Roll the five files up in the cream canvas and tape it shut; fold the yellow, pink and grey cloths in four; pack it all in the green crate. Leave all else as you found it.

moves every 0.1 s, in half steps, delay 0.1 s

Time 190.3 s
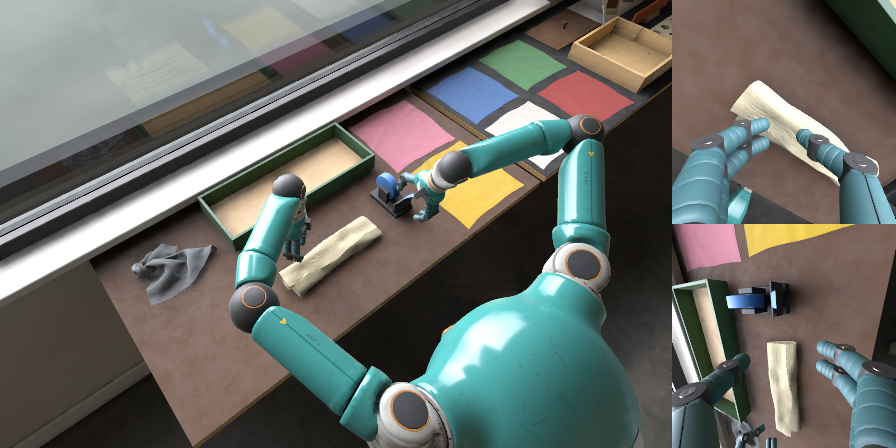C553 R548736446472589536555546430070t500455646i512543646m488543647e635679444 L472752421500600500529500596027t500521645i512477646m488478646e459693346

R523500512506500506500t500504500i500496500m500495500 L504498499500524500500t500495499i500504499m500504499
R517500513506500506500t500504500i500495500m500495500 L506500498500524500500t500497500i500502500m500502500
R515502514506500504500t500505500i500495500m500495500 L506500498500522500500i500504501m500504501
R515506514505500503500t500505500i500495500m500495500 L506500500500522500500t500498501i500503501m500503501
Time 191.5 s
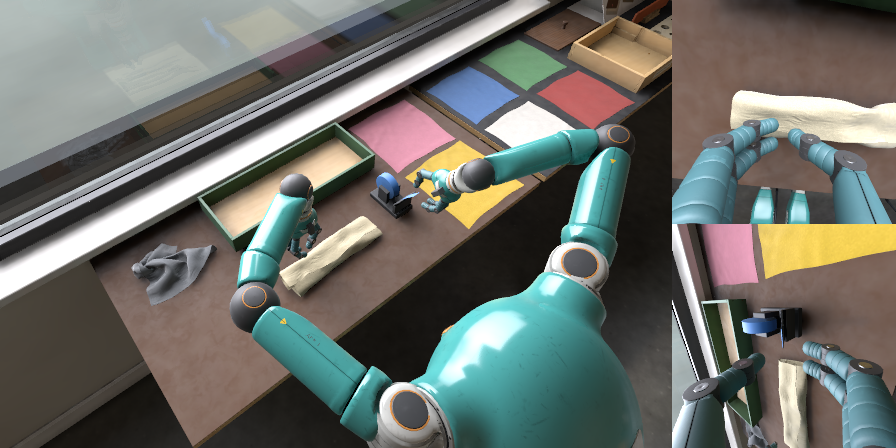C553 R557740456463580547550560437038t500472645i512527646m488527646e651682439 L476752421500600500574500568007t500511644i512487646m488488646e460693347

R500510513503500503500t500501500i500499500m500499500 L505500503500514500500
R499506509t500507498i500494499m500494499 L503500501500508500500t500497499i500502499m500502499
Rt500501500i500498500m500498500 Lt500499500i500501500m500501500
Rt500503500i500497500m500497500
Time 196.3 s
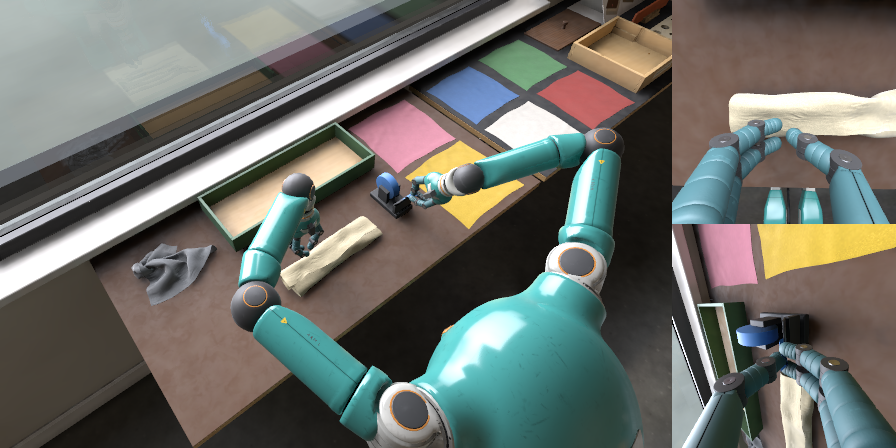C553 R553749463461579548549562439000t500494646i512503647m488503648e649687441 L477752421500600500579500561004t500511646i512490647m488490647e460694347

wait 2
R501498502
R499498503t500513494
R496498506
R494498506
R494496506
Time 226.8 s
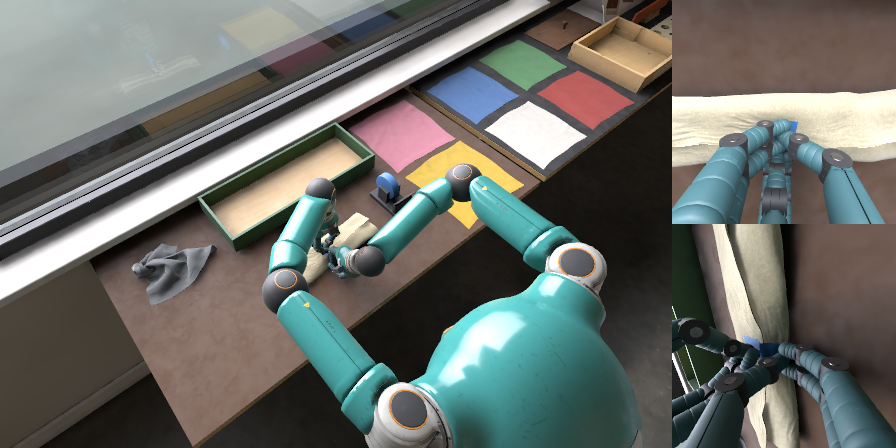C553 R494774424462578550547563438000t500497644i512503646m488503646e574709437 L488769433500600500579500561000t500501643i512499645m488499645e472703360

R497502505
R497502505
R497502505
hold
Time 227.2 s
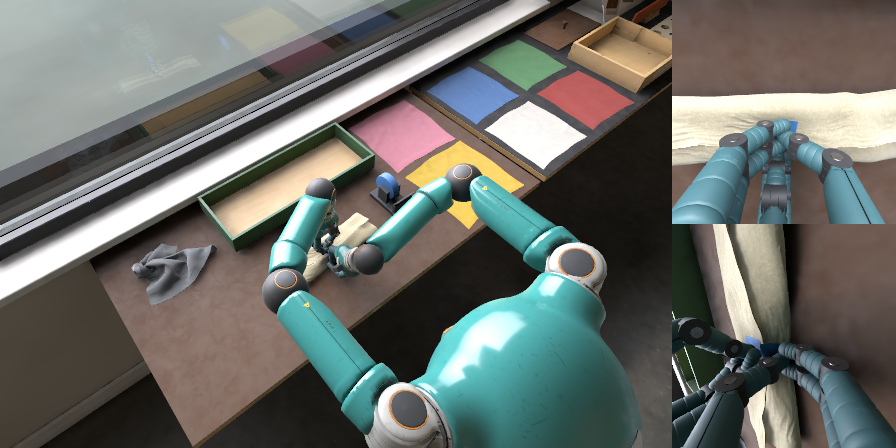C553 R494774424463579549548562437000t500497644i512503646m488503646e574709437 L488769433500600500579500561000t500501643i512499645m488499645e472703360

hold
hold
hold
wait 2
R503502497
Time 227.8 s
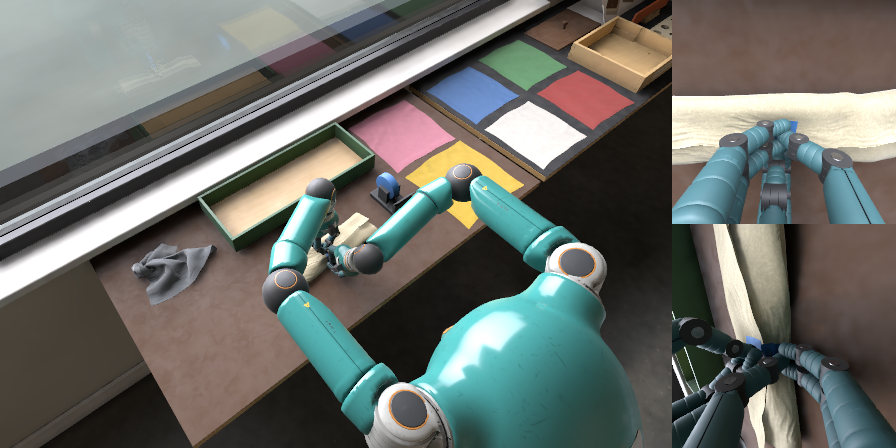C553 R494774424463579549548562437000t500497644i512503646m488503646e574709437 L488769433500600500579500561000t500501643i512499645m488499645e472703360

R506500494
R508498491
R509496489
R510496486 L501496502
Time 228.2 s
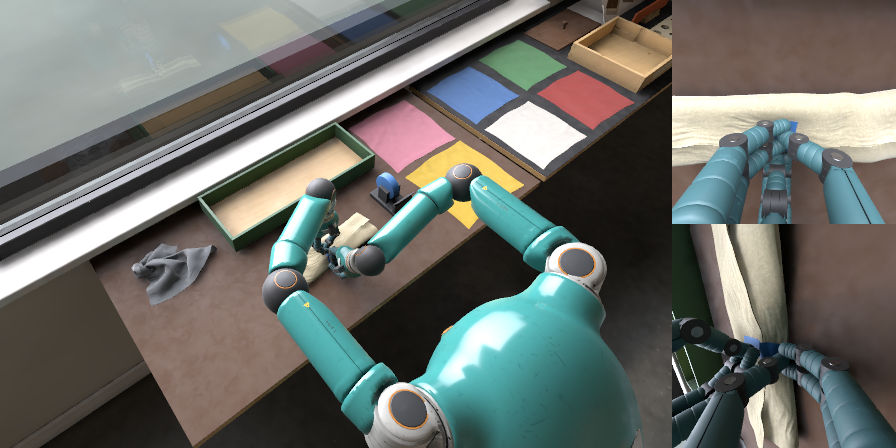C553 R495774423463579549547562437000t500497644i512503646m488503646e575709437 L488770433500600500579500561000t500501643i512499645m488499645e472703360

R510494486 L501492502
R510492486 L500484500
R512490486t500504498i500497498m500497499 L497478499
R514488485 L496472499
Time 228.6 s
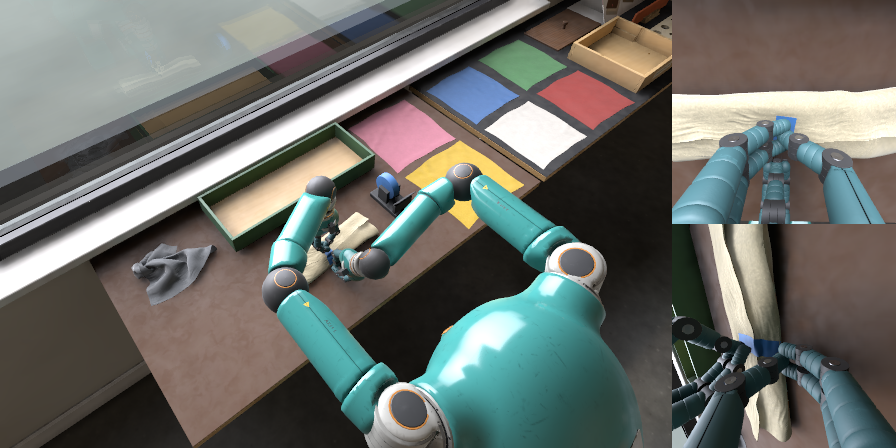C553 R497773420463579549547562437000t500497644i512503646m488503646e575709437 L488767433500600500579500561000t500501643i512499645m488499645e472702360

R516486484t500501500i500499499m500499500 L495468497
R516484484t500501500m500499500 L491460492t500499500i500501500m500501500
R515484487t500501500i500499500m500499500e501484502 L489458491t500503501i500498501m500498501
R510492491t500501500m500499500 L494474496t500503501i500497501m500498501
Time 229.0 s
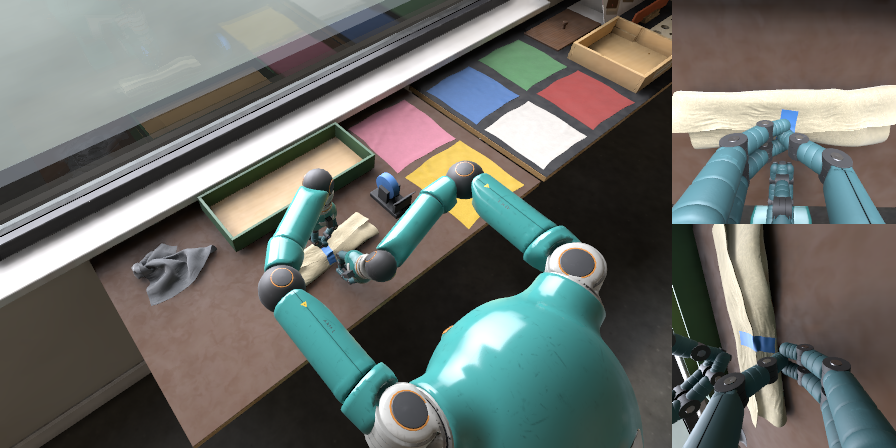C553 R501769416463579549547562437000t500496645i512504646m488504647e575708438 L487759432500600500579500561000t500502644i512498646m488498646e471699359

L497492499t500503501m500498501
R500500500t500500499 Lm500498500
Rt500500499i500499500 Lt500503500
hold
Rt500502499i500499499 Lt500502500
Rt500502500m500499499 Li500498500
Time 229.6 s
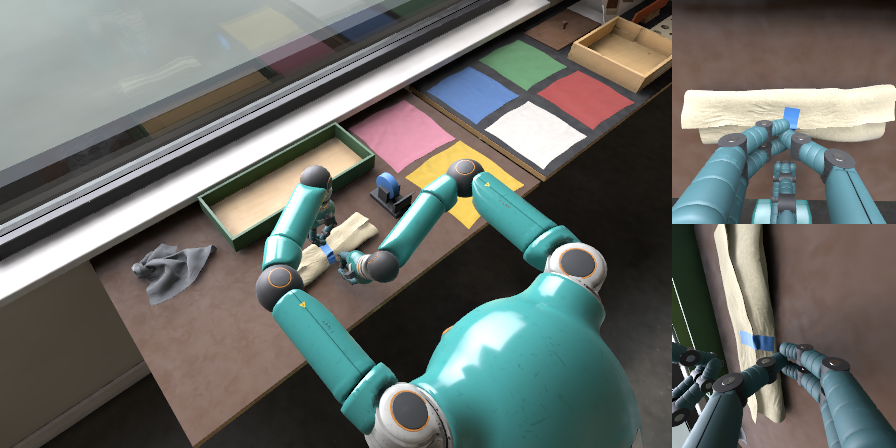C553 R502769415463579549548562437000t500495645i512504647m488504647e575706438 L486757432500600500579500561000t500503643i512498646m488498646e470697358

Ri500499499
hold
Li500497501
Lt500502500
Lt500503500
Lm500497501
Lt500503501
Li500497501
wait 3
Li500498501
hold
hold
Lt500497499i500502499m500503499
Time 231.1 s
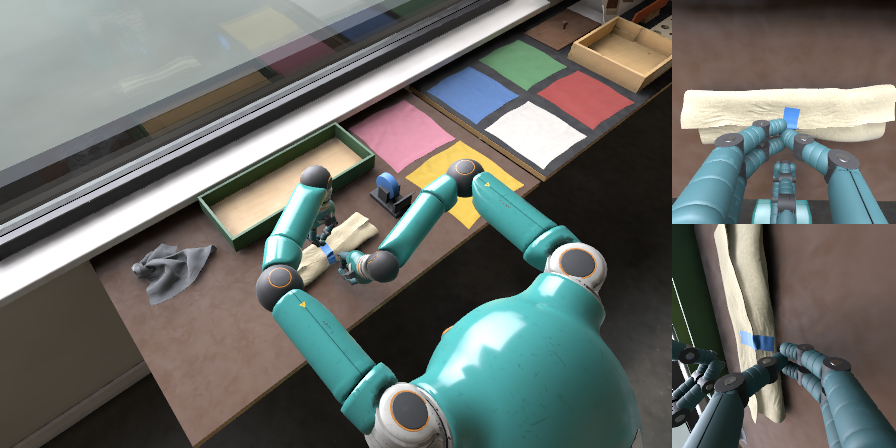C553 R502769415463579549548562437000t500496645i512504647m488504646e575706438 L486757432500600500579500561000t500505643i512495646m488496646e470697358

Lt500493496i500506497m500506497
Li500507497m500506497
Lt500499500i500502500m500501500
Lt500502502i500499501m500499501
Lt500502501
hold
Lt500499500i500501500
Lt500499500
Lm500501499
hold
hold
Lm500501500
Li500502499m500502500
Lt500499500
hold
hold
Lt500498500
Lm500502499
Li500502499
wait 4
Li500503499
Lt500498500m500503499
hold
hold
Lm500502499
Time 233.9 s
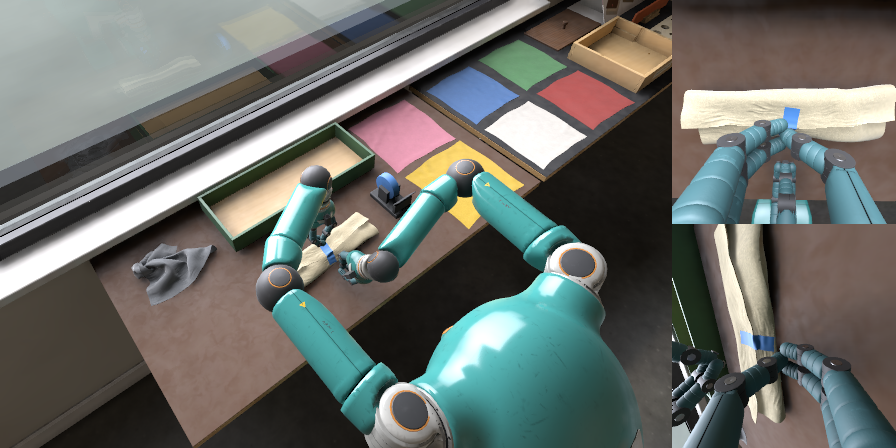C553 R502769415463579549548562437000t500496645i512504647m488504646e575706438 L486757432500600500579500561000t500504645i512496647m488496647e470697358

Lt500499500i500502499
R509498501497500499500 L501498496500496500500
R521496506495500497500 L501498489500490500500
R535492510494500494500t500500499i500499500m500499500 L502496480500484500500t500500499i500501499m500502499
R549488514491500492500t500499500i500499500 L502496472500478500500t500501500i500501500m500501500
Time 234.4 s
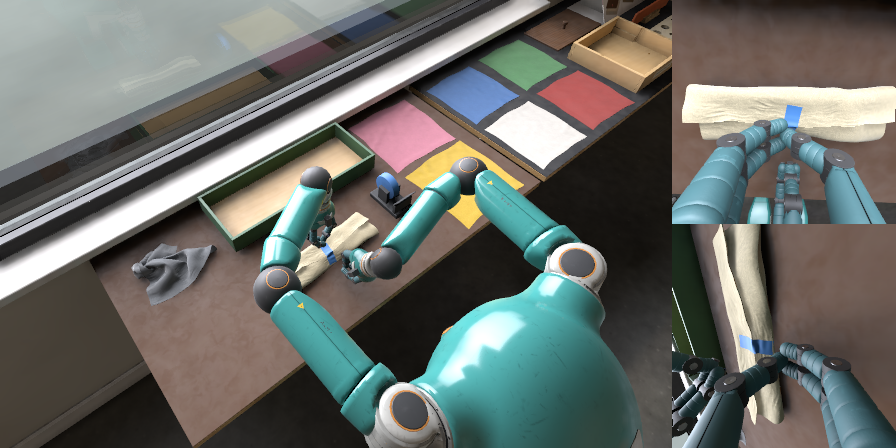C553 R505768416464580547548559436000t500496645i512504647m488504646e577706439 L486757430500600500576500565000t500504645i512496647m488496647e469697357

R558486517489500493500t500493500i500506500m500506500 L502494466500472500500t500507501i500494500m500494500
R560486518489500491500t500495500i500505500m500504500 L503494463497468499500t500506501i500496500m500496500
R557486515488502489500t500492500i500508500m500508500e555476522 L505494463497468499500t500508501i500493500m500493500
R554486512488502489500t500497500i500503500m500503500 L507496462497468499500t500503500i500498500m500498500
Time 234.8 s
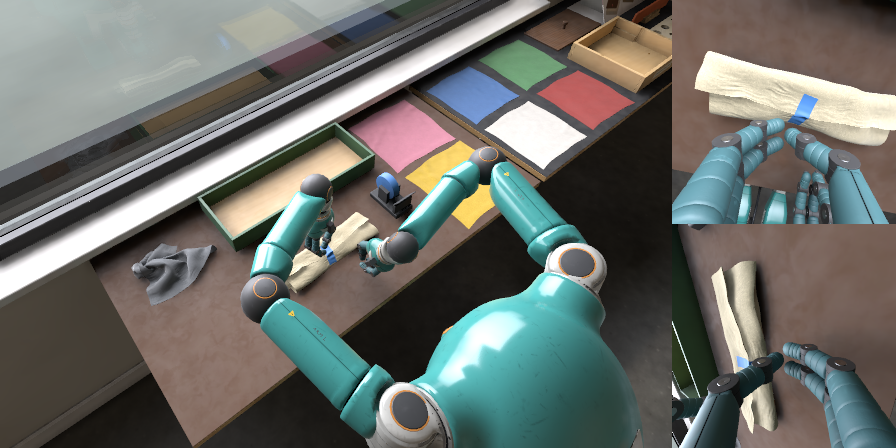C553 R518765419469586541552551431000t500490645i512508647m488508646e589703444 L487756423500600500560500580001t500510645i512492647m488492647e464695352

R549488508488500489500t500495500i500505500m500505500 L507496462500468500500t500505500i500495500m500495500
R543490503486500490500t500499500i500502500m500502500 L508498460500468500500t500501500i500499500m500499500
R537490497487502492500t500496500i500504500m500504500 L511498461497468499500t500504500i500495500m500495500
R531490492489502491500t500499500i500501500m500501500 L511500461497468499500t500499500i500499500m500499500
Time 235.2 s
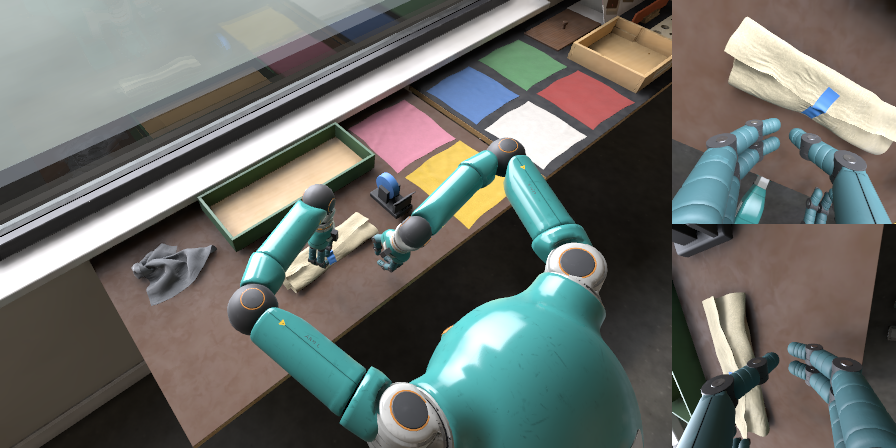C553 R528762420476592532555540427009t500486645i512513647m488513646e599699447 L488755414500600500539500592009t500514646i512488647m488488647e459693346

R527490491491500490500t500496500i500504500m500504500 L511500461498468501500t500503500i500496500m500495500
R527490491491500492500t500499500i500501500m500501500 L513500460500468500500t500501500i500499500m500499500
R527492491489500493500t500497500i500504500m500504500 L514500460499468498500t500504500i500496500m500496500
R526492490489500491500t500499500i500501500m500501500 L514502460497468499500t500501500i500499500m500499500
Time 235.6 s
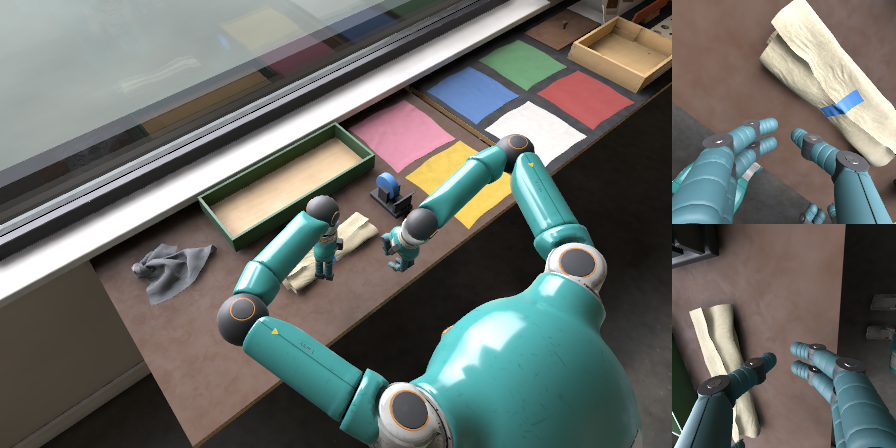C553 R534760418481595525556531424015t500483645i512515647m488515646e604697448 L491755406500600500515500599014t500516646i512485647m488485647e455692340

R524492488491500490500t500497500i500504500m500504500 L514502458498468501500t500503500i500496500m500496500
R522492489491500492500t500499500i500501500m500501500 L516502457498468501500t500501500i500499500m500499500
R522494489489500493500t500497500i500503500m500503500e515488501 L516500457498468501500t500504500i500496500m500496500e491488478
R522494489489500491500t500499500i500501500m500501500 L518502458499468498500t500501500i500499500m500499500e490488476
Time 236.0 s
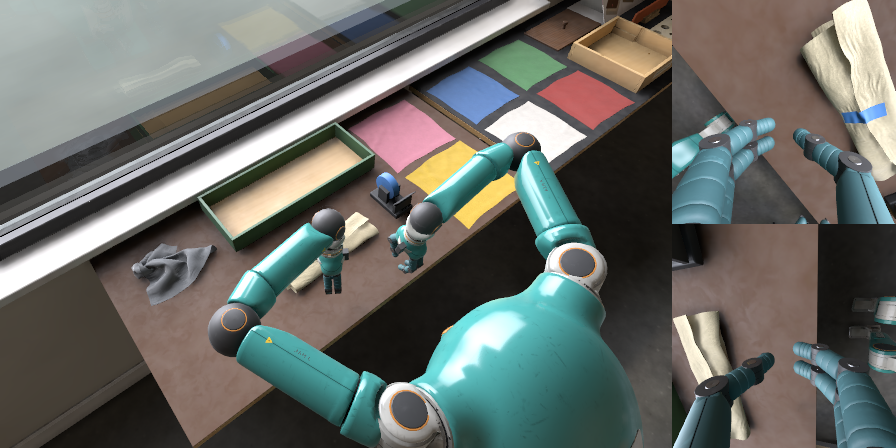C553 R540759415487598517558522422020t500481645i512518647m488518646e607695448 L494755397500600500491500600020t500519646i512482647m488482647e452691335

R522492489489500491500t500497500i500503500m500503500 L520502458499468498500t500503500i500497500m500497500
R520492489489500493500t500499500i500501500m500501500 L518502457498468501500t500501500i500499500m500499500
R520496489491500492500t500497500i500503500m500503500 L520502458498468501500t500503500i500496500m500497500
R517498488491500492500t500499500i500501500m500501500 L522504457500468500500t500501500i500499500m500499500
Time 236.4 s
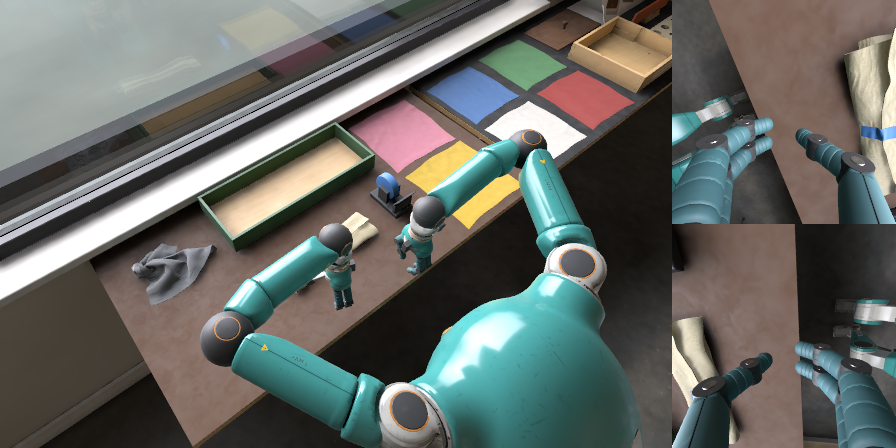C553 R544757412493599509559512420024t500479645i512520647m488520647e610694449 L498756387500600500467500594025t500522646i512480647m488480647e450689330

R515496487489500493500t500497500i500503500m500503500 L522504457500468500500t500503500i500497500m500497500
R513496489489500493500t500499500i500501500m500501500 L521504460497470499500t500501500i500499500m500499500
R512498492492500494500t500497500i500503500m500503500 L519504467497476499500t500503500i500497500m500497500
R508500493494500496500 L515504474498482501500t500502500i500498500
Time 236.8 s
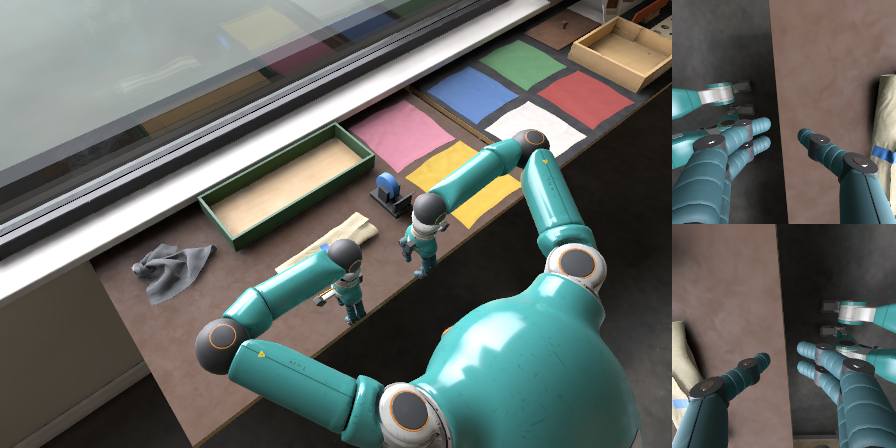C553 R548757410498600502560503420029t500476645i512522647m488523647e612694449 L502757378500600500446500584029t500524646i512477647m488477647e449688326

R504500494497500497500 L508502485500488500500
hold
hold
hold
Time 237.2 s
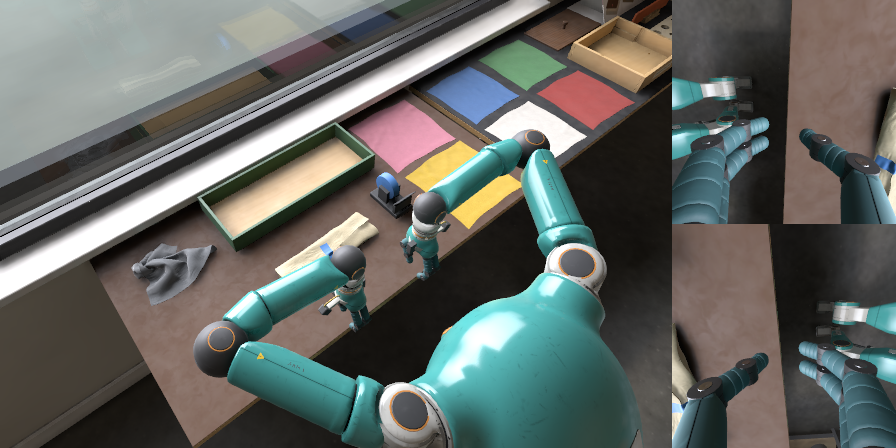C553 R549757409500600500560500420033t500474645i512525647m488525647e612694449 L504757375500600500440500580033t500526646i512475647m488475647e448688325

L502500499
B500498500
B500496500
B500493500
B501491501
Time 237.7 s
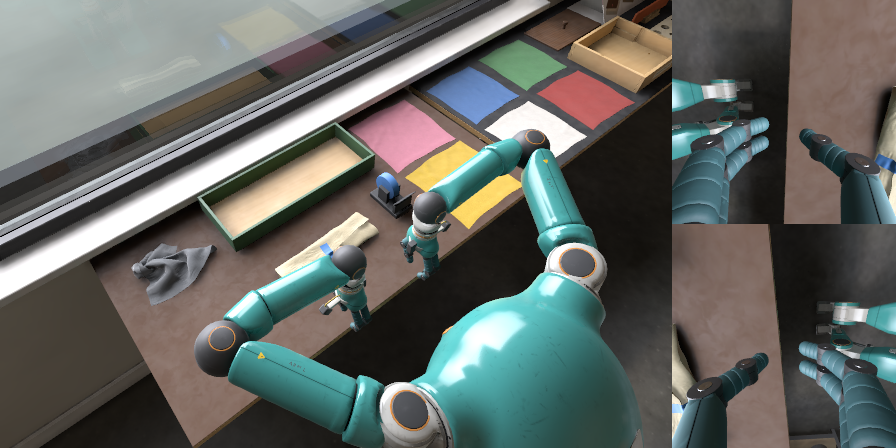C553 R549757409500600500560500420033t500474645i512525647m488525647e612694449 L505757376500600500440500580033t500526646i512475647m488475647e449688325

B501488501
B501486501
B501483500
L500500500 B501481500
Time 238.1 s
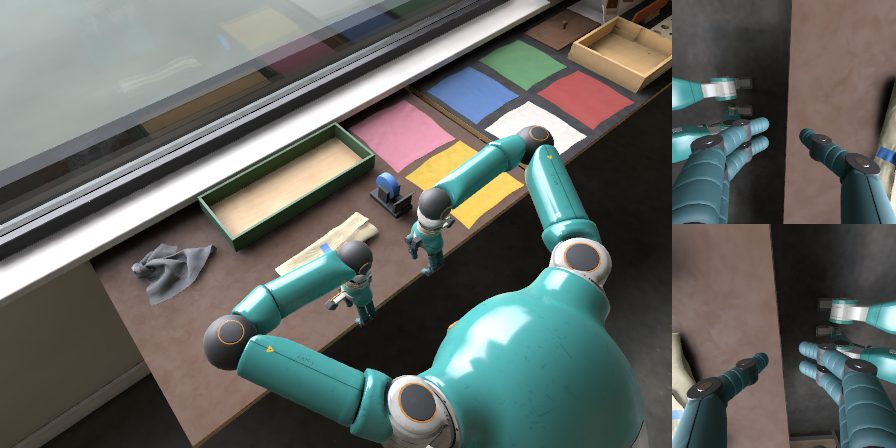C553 R553757412500600500560500420033t500474645i512525647m488525647e616694453 L508757379500600500440500580033t500526646i512475647m488475647e453688328

B501478501
B501476501
B502474501
B502473501
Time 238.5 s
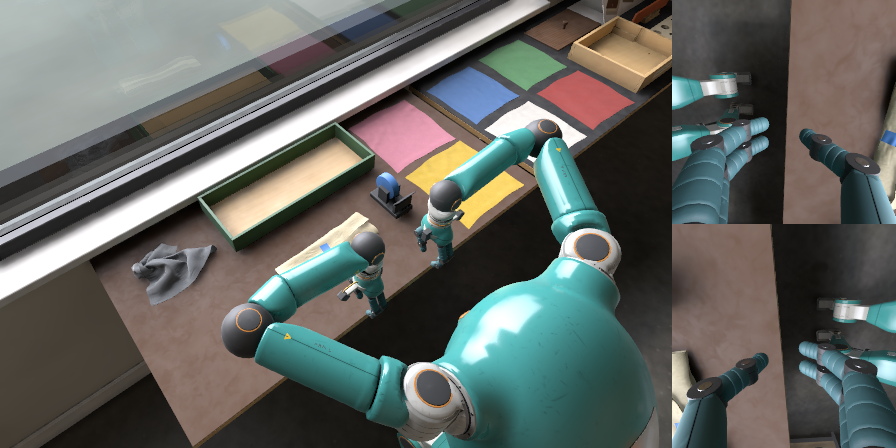C553 R560757418500600500560500420033t500474645i512525647m488525647e623694459 L515757385500600500440500580033t500526646i512475647m488475647e460688334

B502471502
B502469502
B502467501
B502466501
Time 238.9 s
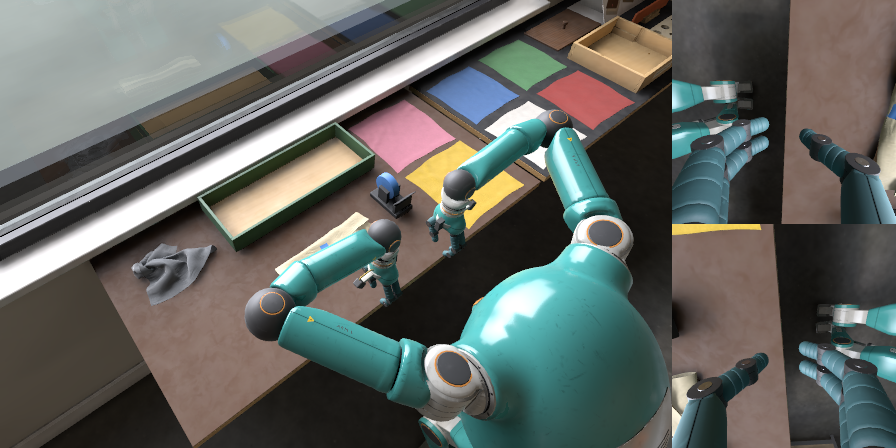C553 R569757427500600500560500420033t500474645i512525647m488525647e632694467 L525757393500600500440500580033t500526646i512475647m488475647e470688342

B502465502
B502463502
B502462501
B502462501
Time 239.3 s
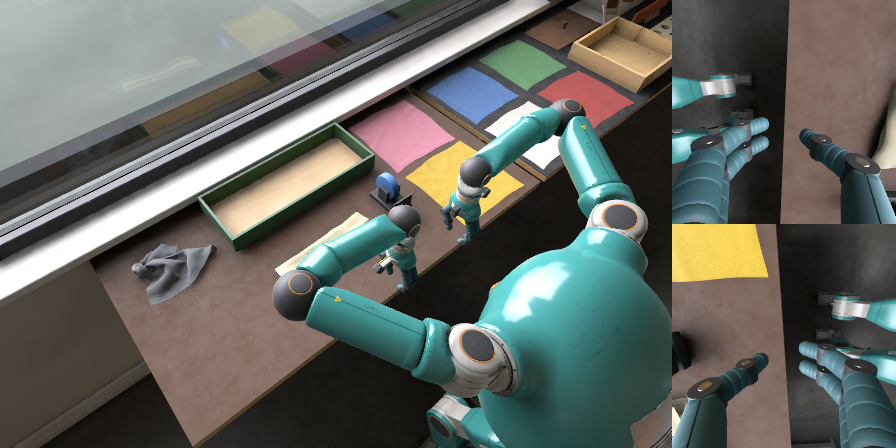C553 R581757437500600500561500421033t500474645i512525647m488525647e643694478 L536757403500600500439500579033t500526646i512475647m488475647e481688352

B502461502
B502461502
B503461502
B503461502
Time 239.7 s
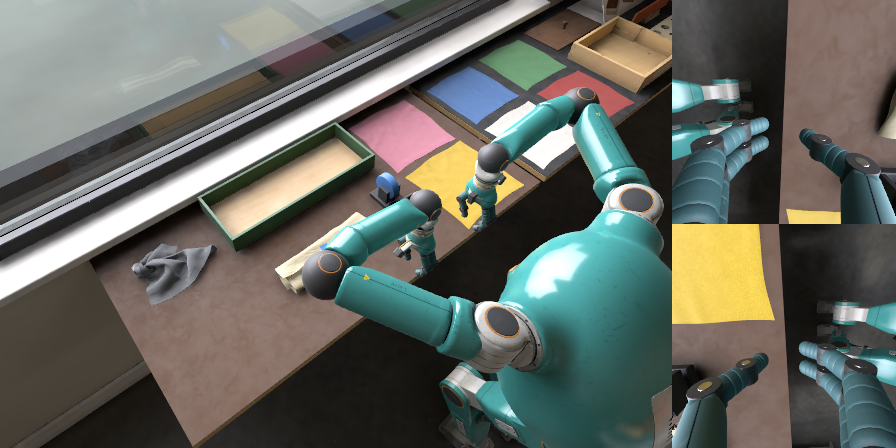C553 R593757448500600500561500421033t500474645i512525647m488525647e655694489 L549757414500600500439500579033t500526646i512475647m488475647e494688362

B502461502
B502461501
B502461501
B502462502
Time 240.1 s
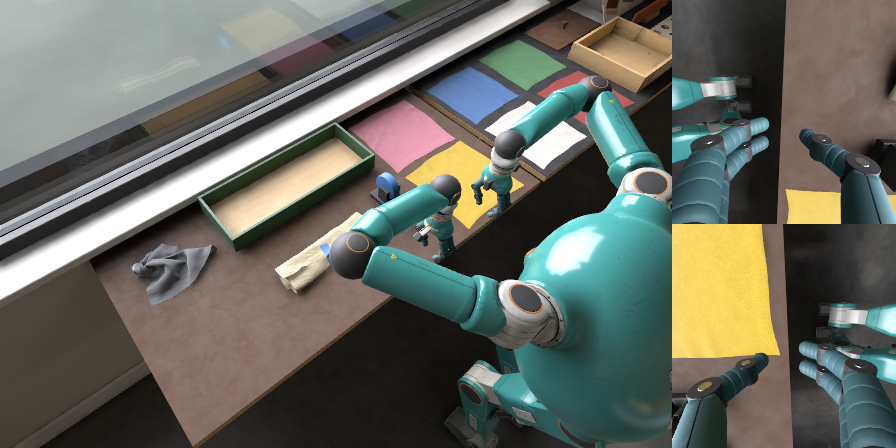C553 R606757459500600500561500421033t500474645i512525647m488525647e668694501 L562757425500600500438500579033t500526646i512475647m488475647e507688373

B502463502
B502464502
B502465501
B502467501
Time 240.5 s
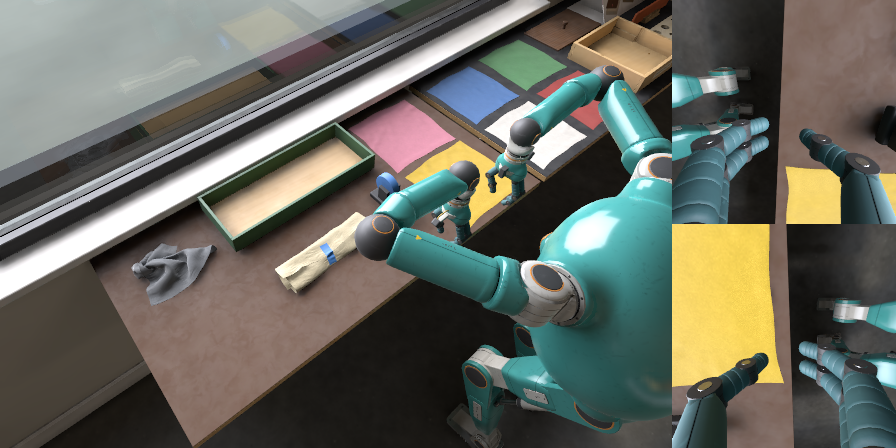C553 R618757470500600500562500421033t500474645i512525647m488525647e679694512 L574757435500600500438500578033t500526646i512475647m488475647e520688383

B502468501
B502470502
B502472502
B502473501
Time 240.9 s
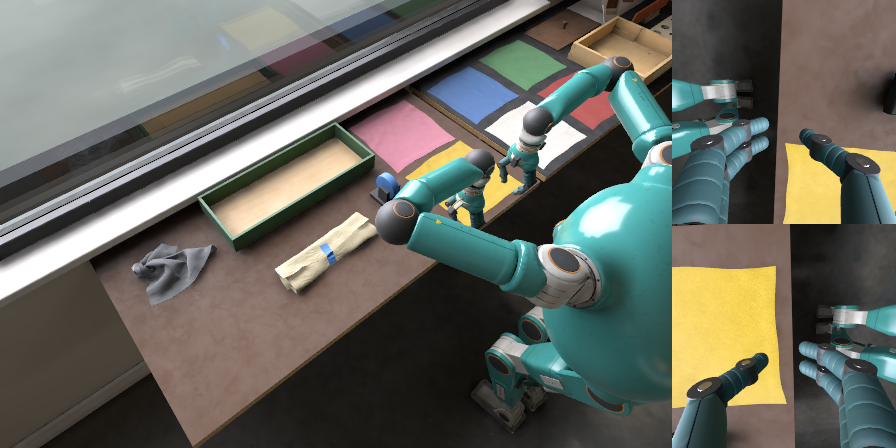C553 R628757480500600500562500422033t500474645i512525647m488525647e689694522 L584757445500600500438500578033t500526646i512475647m488475647e530688392

B501475501
B501478501
B501480501
B501482500
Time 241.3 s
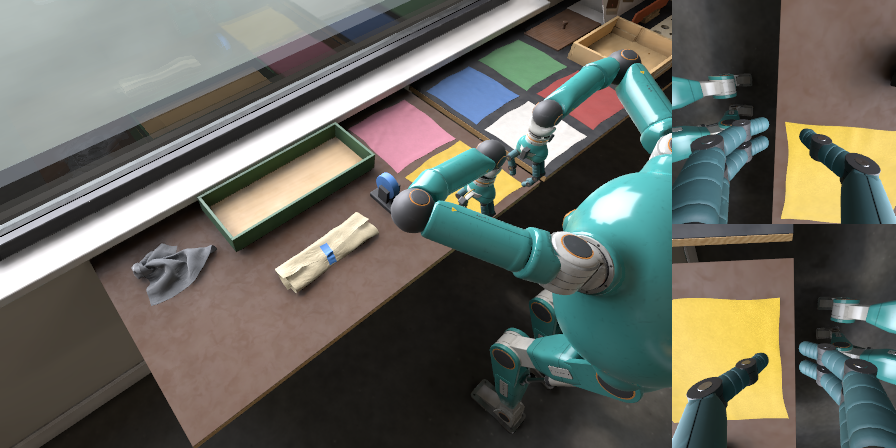C553 R636757487500600500563500422033t500474645i512525647m488525647e697694529 L592757452500600500437500578033t500526646i512475647m488475647e538688399

B501484500
B501487501
B501490501
B501492500
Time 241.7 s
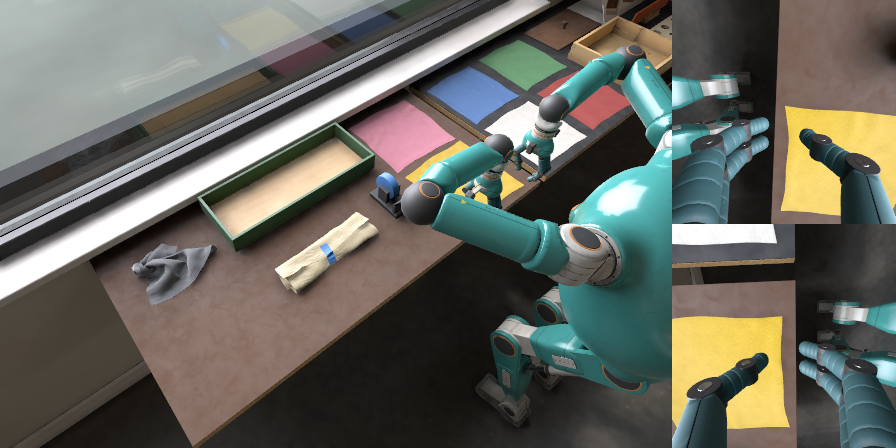C553 R641757492500600500563500422033t500474645i512525647m488525647e702694534 L597757457500600500437500578033t500526646i512475647m488475647e544688404

B500495500
hold
hold
hold
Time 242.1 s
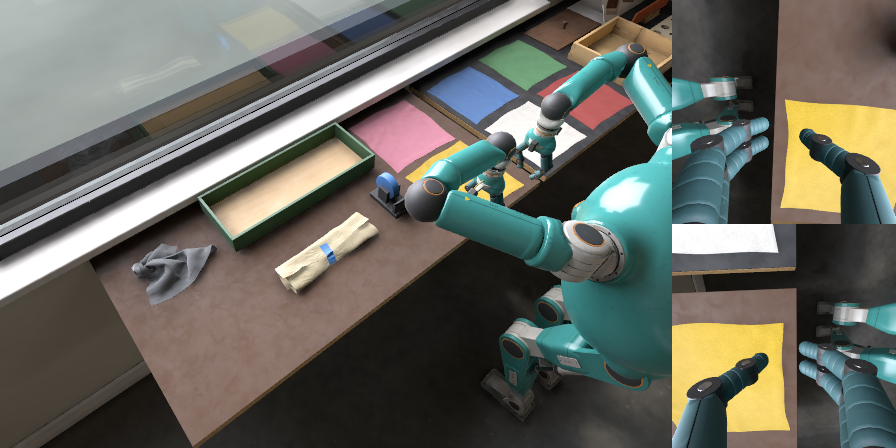C553 R643757493500600500563500422033t500474645i512525647m488525647e704694536 L599757458500600500437500578033t500526646i512475647m488475647e545688405

hold
hold
hold
hold
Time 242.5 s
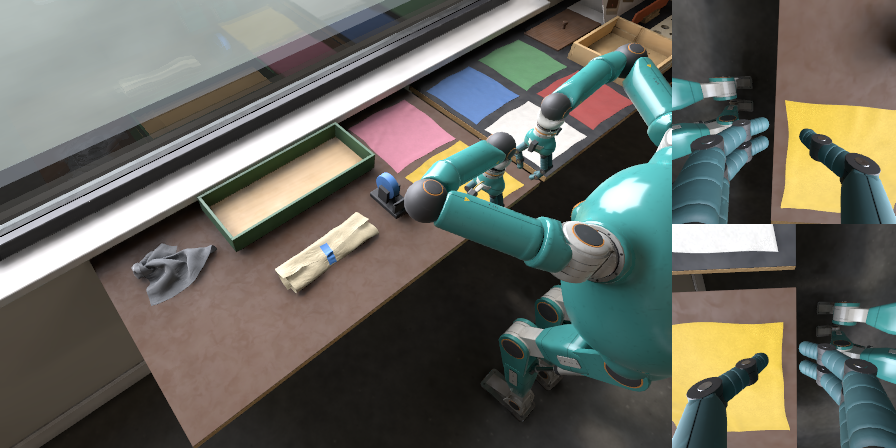C553 R642757493500600500563500422033t500474645i512525647m488525647e704694535 L599757458500600500437500578033t500526646i512475647m488475647e545688405

R497510505e501498497 L495510504e499496504
R495520510i500501500m500501500 L492520507t500501500i500499500
R492530515 L488530510
R491540518t500499500i500501500m500501500 L485536511i500499500m500499500
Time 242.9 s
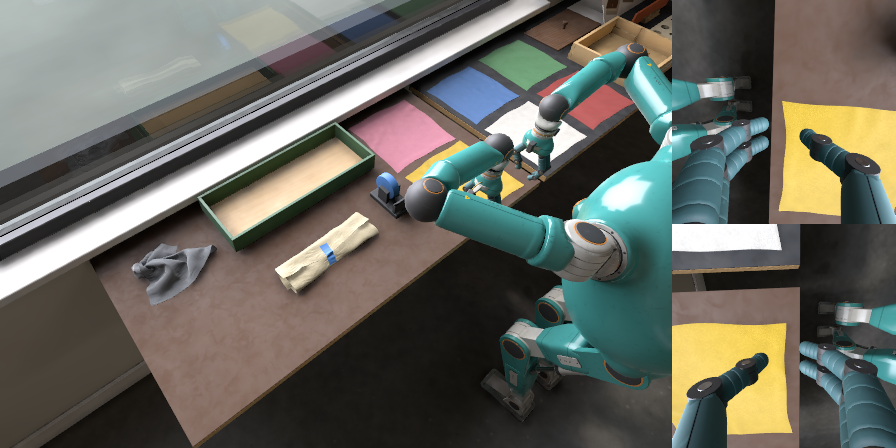C553 R642760494500600500563500422033t500474645i512525647m488525647e704694535 L598760459500600500437500578034t500526646i512475647m488475647e546688406

R490536516499498498500 L487534511
R494536513 L490534507497498499500
R498534507 L495534504
R499530503 L499530503500500500500
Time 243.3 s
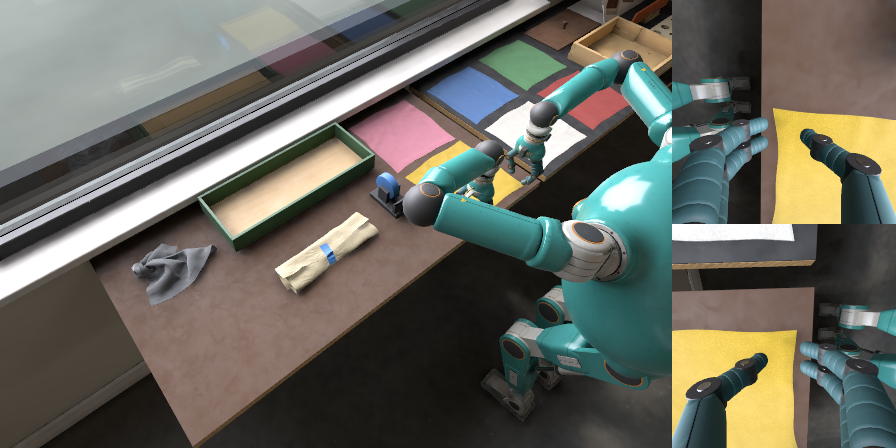C553 R640768498501600499563499423035t500473645i512526647m488526647e703699536 L595768461501600499437502577035t500527646i512474647m488475647e545693407

R500524500 L502524499
R500520500 L500520500
R501516497 L500516500
R499510498 L500510500
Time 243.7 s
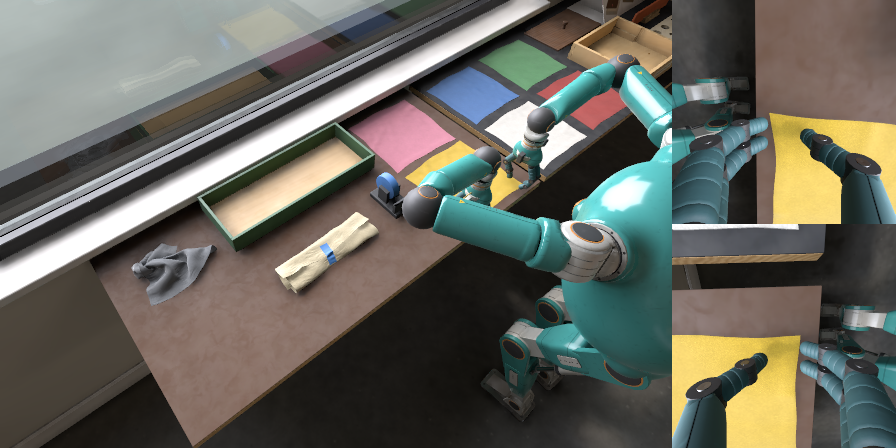C553 R640773498501600499563499423035t500473645i512526647m488526647e703702536 L595773461501600499437502577035t500527646i512474647m488475647e545697407

R500504500 L500504500
hold
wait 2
R500500500 L500502500
R500502500 L500504500
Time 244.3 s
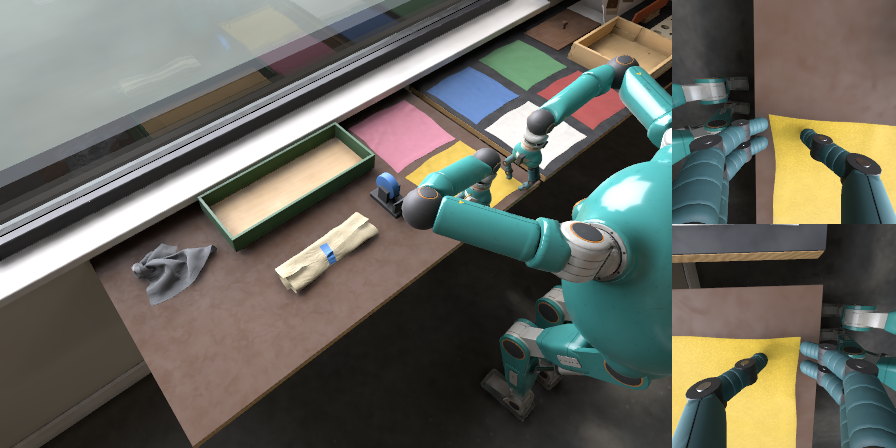C553 R640774498501600499563499423035t500473645i512526647m488526647e703703536 L595774461501600499437501577035t500527646i512474647m488475647e545697408

R500506500 L500504500
R500506500 L500504500
R500506500 L500506500
R500506500 L500506500
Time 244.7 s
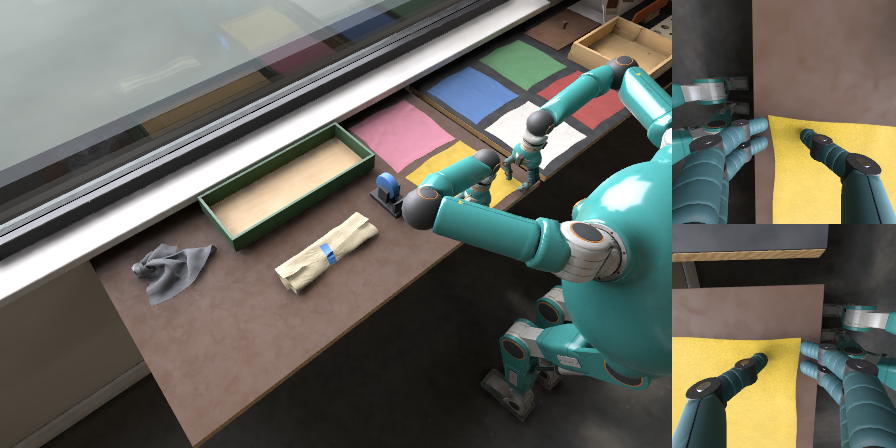C553 R640775498501600499563499423035t500473645i512526647m488526647e703704536 L595775461501600499437501577035t500526646i512474647m488475647e545698408

R500506500 L501506497t500501500
hold
Rt500499501 Lt500501500
hold
R500506500t500501500i500498499m500498499 L500506500t500499500i500502499m500503499
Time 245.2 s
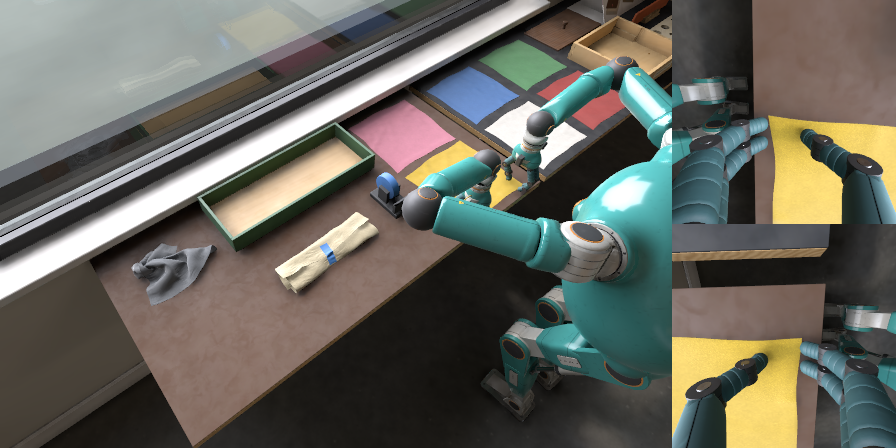C553 R640775498501600500563500423035t500474645i512526647m488526647e703704536 L595775461500600499437501577035t500527645i512474647m488475647e545698408

Rt500505499i500495499m500495499 L499506503t500495499i500505499m500506499
R499506503t500501500i500499500m500499500 Lt500500501i500501500m500501500
R499506503t500505499i500496499m500496499 L498504501t500496499i500504499m500504499
R499506503t500500501i500499500m500499500 L498504501t500499501i500502500m500501500
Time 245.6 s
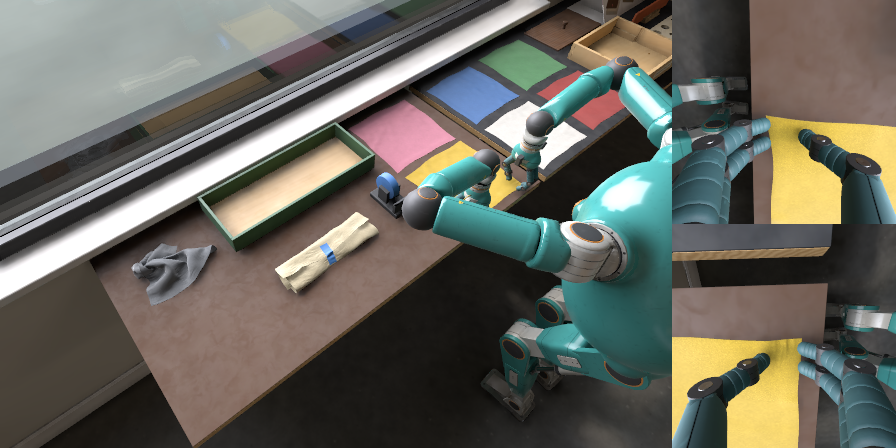C553 R640775498501600500563500423029t500477644i512523646m488523646e703704536 L595775462500600499437501577030t500524645i512477646m488478646e545698408

R499504503t500507499i500494499m500494499 L497506503t500498500m500503500
R499506503t500514496i500489497m500489497 Lt500491498i500507498m500508498
R499506503t500518493i500485495m500485495 L499506503t500483494i500514496m500515495
R499504503t500515494i500487496m500487496 L499504503t500481492i500516494m500516494
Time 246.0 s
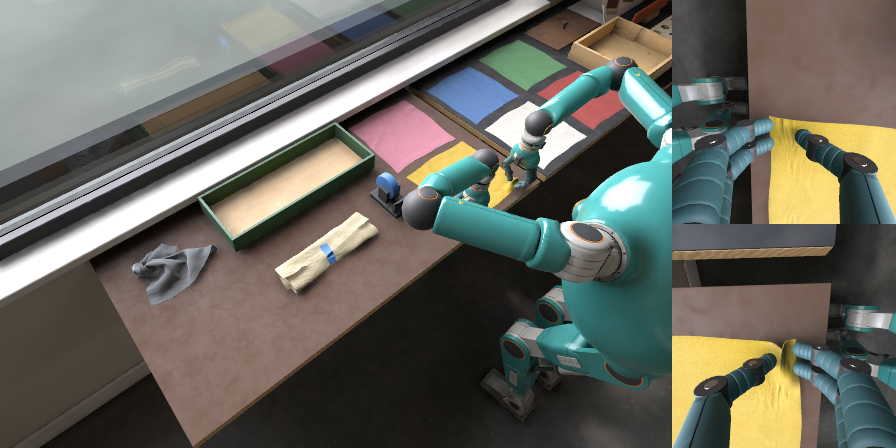C553 R639776499501600500563499423011t500487642i512515644m488515644e702704536 L594775462501600499437501577018t500518643i512482645m488484645e545698408

R497502503t500507498i500493499m500492499 L496502501t500487495i500512496m500512496
R497502503t500502501m500497500 L496502501t500495499i500506499m500506499
R497506503t500500502i500498501m500498501 L497504503t500499502i500502501m500502501
L497506503m500503500
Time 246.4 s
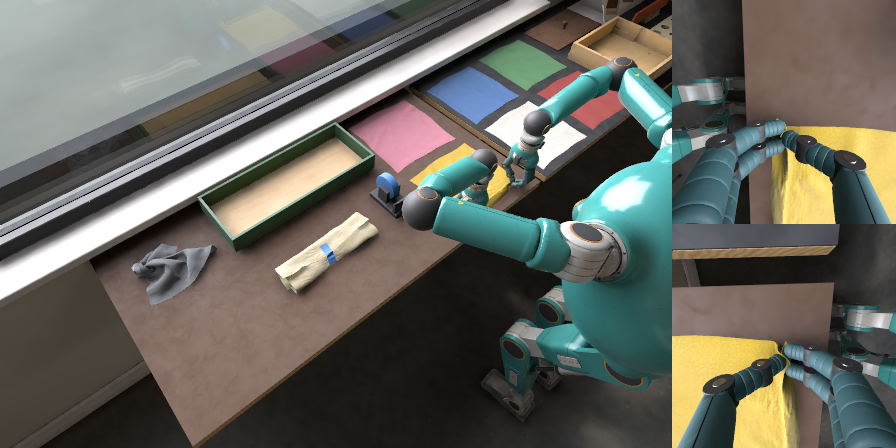C553 R639776499501600499563499423000t500494640i512508643m488508643e702704535 L594776463501600499437501577000t500506639i512493642m488493643e545699408

R497506505t500499502i500499501m500499501 L497508503t500500501i500502500m500502500
Rt500498502i500500501m500500501 Lt500502502i500501501m500501501
R499506504t500497502i500501501m500501501 L497506503t500504503i500499502m500500502
Rt500497502i500501502 Lt500505503i500498502m500498502
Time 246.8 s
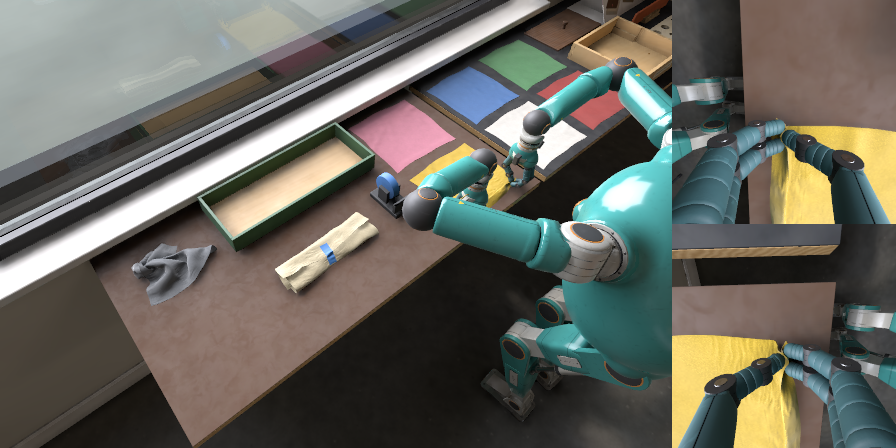C553 R638776499501600499563499423000t500492642i512508644m488508644e702705535 L594776463501600499437501578000t500507641i512493644m488493643e545699408

Rt500496502i500502502m500502502
Rt500496502 Lt500505503i500498502m500498502
Rt500496502 Li500497502
Rm500502501 Lm500497502
Lm500498501
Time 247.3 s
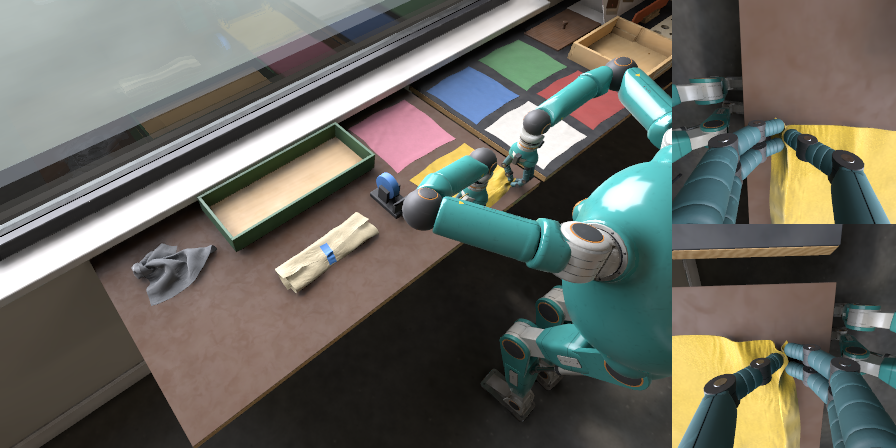C553 R638776500501600499563499423001t500491643i512509645m488509645e702704535 L593776463501600499437501578000t500509643i512492645m488493645e545699408

Ri500502501
R499506503t500499501i500500501m500500501 Lt500502502i500500501m500500501
Rt500501500i500498500m500499500 L498506501t500502501
R499504504t500506497i500495498m500495498 L497504503t500497499i500504499m500504499
R497504505t500513493i500489495m500489495 L497504503t500489495i500510496m500510496
Rt500517491i500486494m500486494 L497502503t500483491i500514493m500515493
Li500513494
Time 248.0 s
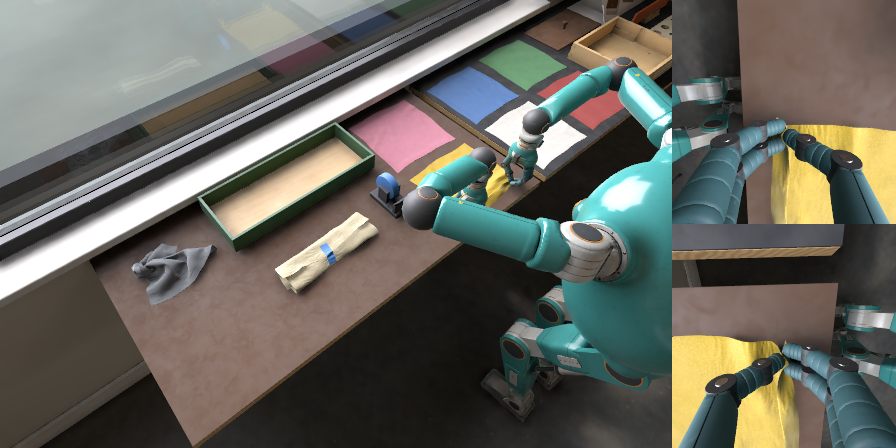C553 R638776500501600499563499423000t500493642i512507644m488507644e702704535 L593776464501600499437502577000t500507643i512494645m488494645e545699408

Li500513494
Rt500515492 L500502500
Ri500487494m500487494
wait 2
R501496502 L500496500t500484491
R501488502 L498488501
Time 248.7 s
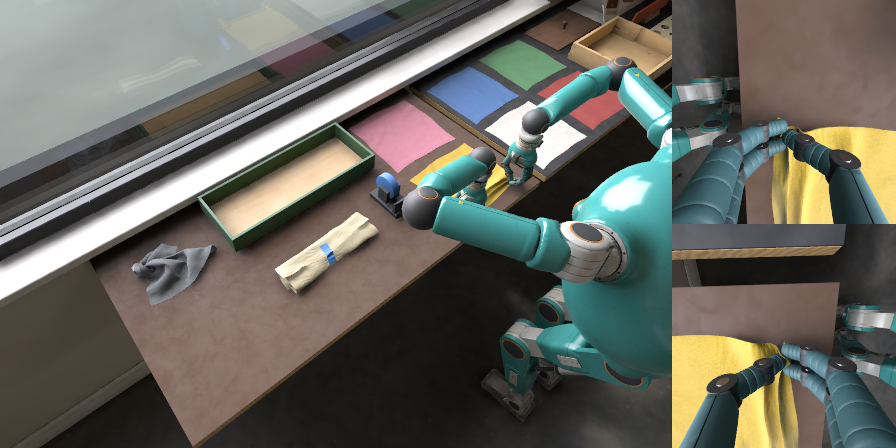C553 R638776500501600499563499423000t500494642i512506644m488506644e702704535 L593776464501600499437501577000t500506642i512495644m488495645e545699408

R499482503 L498482501
R498478501 L498480501
R499476503 L499478503
R497474503 L497476505
